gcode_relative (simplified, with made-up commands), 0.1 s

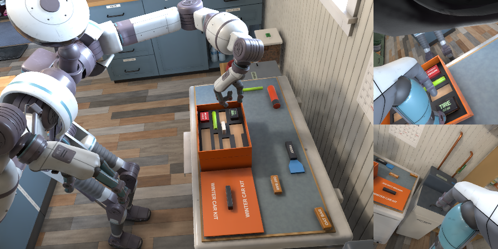R 426 -503 419, 0 -1 -100, 100 0 0, 119, tips 21 -14 152, 30 130 154, 6 130 155. L 691 115 177, 23 6 -97, 94 24 24, 22, tips 21 -29 153, 22 -88 155, 9 -55 90. Base. Camera 801 -865 1018, -22 69 -69, 97 19 -13

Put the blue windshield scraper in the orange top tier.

T2 G91 G1 X4.6 Y-2.4 Z7.7 A-0.3 B0.3 C3.3 S22.6
